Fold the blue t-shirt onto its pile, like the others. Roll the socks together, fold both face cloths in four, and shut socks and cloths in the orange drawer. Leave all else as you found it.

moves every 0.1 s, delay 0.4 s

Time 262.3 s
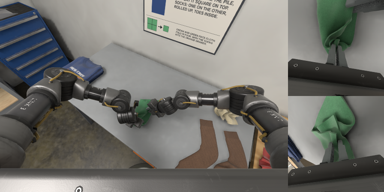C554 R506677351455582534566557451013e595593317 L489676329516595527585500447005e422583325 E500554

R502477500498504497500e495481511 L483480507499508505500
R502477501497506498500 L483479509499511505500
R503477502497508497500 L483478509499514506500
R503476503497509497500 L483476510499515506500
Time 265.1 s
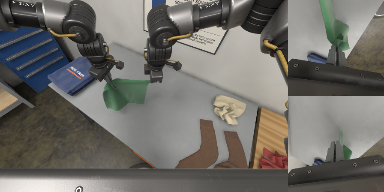C554 R510609354498597526511526404002e567519330 L456609353500598518455516412005e403520322 E500554

hold
hold
hold
hold
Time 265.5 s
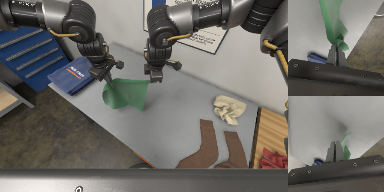C554 R510609354498597525511525404002e567519330 L456609353500598518455516412005e403519322 E500554

hold
hold
hold
hold
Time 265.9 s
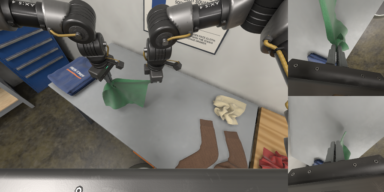C554 R510609354498597525511525404002e567519330 L456609353500598518455516412005e403519322 E500554

hold
hold
hold
hold
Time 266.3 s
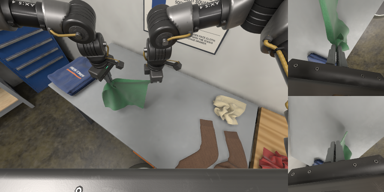C554 R510609354498597525511525404002e567519330 L456609353500598518455516412005e403519322 E500554

hold
hold
hold
hold
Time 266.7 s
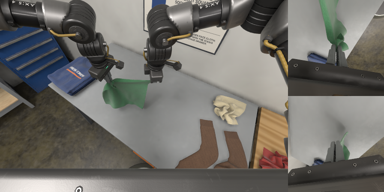C554 R510609354498597525511525404002e567519330 L456609353500598518455516412005e403519322 E500554

hold
hold
hold
hold
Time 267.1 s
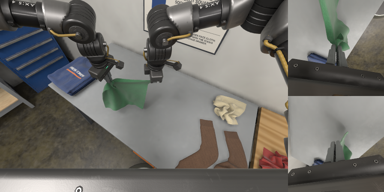C554 R510609354498597525511525404002e567519330 L456609353500598518455516412005e403519322 E500554

hold
hold
hold
hold
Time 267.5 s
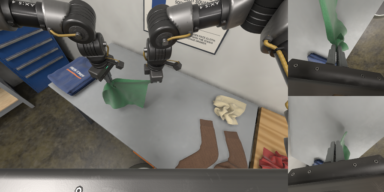C554 R510609354498597525511525404002e567519330 L456609353500598518455516412005e403519322 E500554

hold
hold
hold
hold
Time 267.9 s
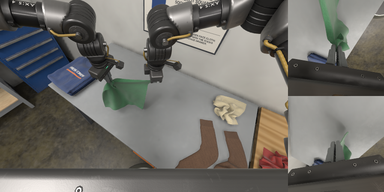C554 R510609354498597525511525404002e567519330 L456609353500598518455516412005e403519322 E500554

hold
hold
hold
hold
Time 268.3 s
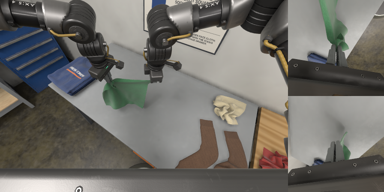C554 R510609354498597525511525404002e567519330 L456609353500598518455516412005e403519322 E500554

hold
hold
hold
hold
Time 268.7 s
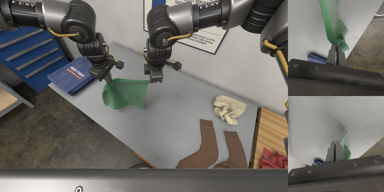C554 R510609354498597525511525404002e567519330 L456609353500598518455516412005e403519322 E500554

hold
hold
hold
hold
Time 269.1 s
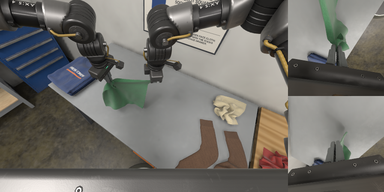C554 R510609354498597525511525404002e567519330 L456609353500598518455516412005e403519322 E500554

hold
hold
hold
hold
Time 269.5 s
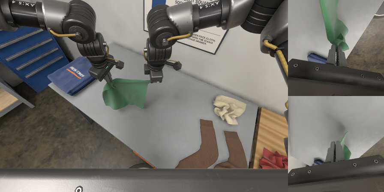C554 R510609354498597525511525404002e567519330 L456609353500598518455516412005e403519322 E500554

hold
hold
R503499515502501500500 L503498515503498500500
R505497530503502500500 L506495529506496500500
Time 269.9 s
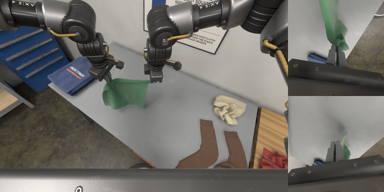C554 R510609354498597525511525404002e567519330 L456609353500598518455516412005e403519322 E500554

R506497535504503500500 L508495535508495500500
R506498535504503500500 L508496536508494499500
R506499534505502500500 L508497535508494499500
R506499533505502501500 L507498534509495499500
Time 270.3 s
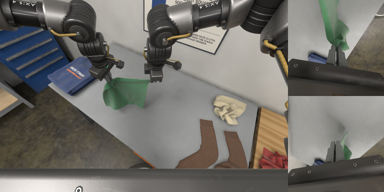C554 R510608357499596527510527404002e567519330 L457608356500598519456517412005e404519322 E500554

R507500535504501501500 L508499535507497499500
R508500538504500500500e495503501 L509500537505499499500
R510501538504500500500 L510501538504500500500
R509501537504500500500 L510501537504500500500
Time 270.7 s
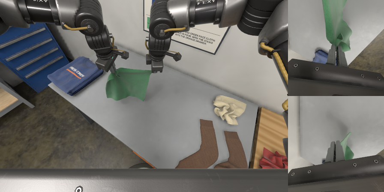C554 R512607371500595532506532405002e566521330 L460607371499596529463527411005e409520324 E500554

R508503529504500500500 L508502529505499500500
R506504519504500500500 L505503520505499500500
R502508505 L503508505
R500514493 L501514493
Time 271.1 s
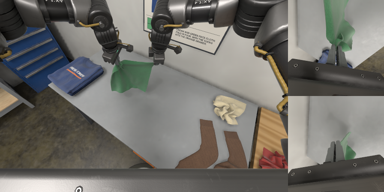C554 R516607387500593536505536407002e565523331 L463607386499593536465533412005e417523327 E500554

R500522485 L500522485
R500526481 L499526481
R500528478 L500528478
R500529475e506512502 L500529476
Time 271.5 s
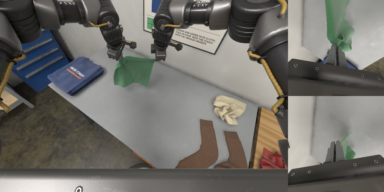C554 R518609396499592540505540409002e564526331 L465608395499592540465537414005e422526329 E500554

R501529473 L500529473
R501530471 L500530471
R500530471 L500530471
R500529472 L500529472
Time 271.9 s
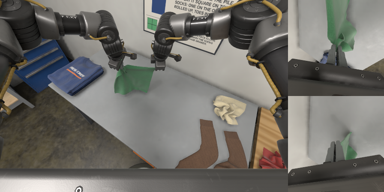C554 R518619389499591541505541409002e567532333 L466618389499591541466538414005e419532329 E500554

R500527473 L499527473e499515501
R500526474 L499525474e501514502
R500525474 L500524474501500500500
R500523474501500500500e496515501 L500524474
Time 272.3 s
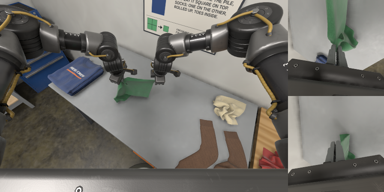C554 R518634376499591541505541409002e570539334 L466633375499591541465538414005e416540330 E500554

R500522474e494515499 L500523474
R500522474e495516500 L500522474
R500522475 L500521475501500500500
R501523474501500499500 L500522474
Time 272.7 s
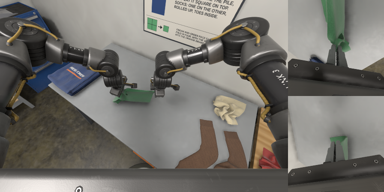C554 R518646364499591541505541409002e569547334 L466644363499591541466538414005e416547330 E500554

R501522474 L500522473
R500521473 L499522473
R500522472 L499522473
R500522472 L500522472
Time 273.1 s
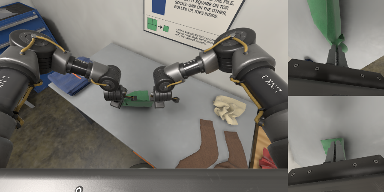C554 R518655353499591541505541409002e567554334 L466654352499591542466539415005e417554330 E500554

R500521474e497529494 L500521474
R501519475e500529493 L500519476e506525495
R501517478e497523494 L500517477e501528492
R500516480e493518494 L500516479e501526492
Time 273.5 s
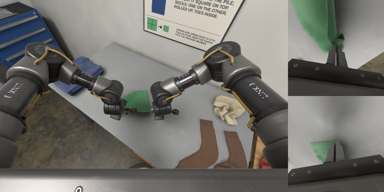C554 R519665341500591542505542410002e564564333 L466664340499591542466539415005e419564329 E500554

R499515481e493516494 L499515482e504520494
R500513483e494515495 L499513484
R501508490e496509497 L500508490
hold
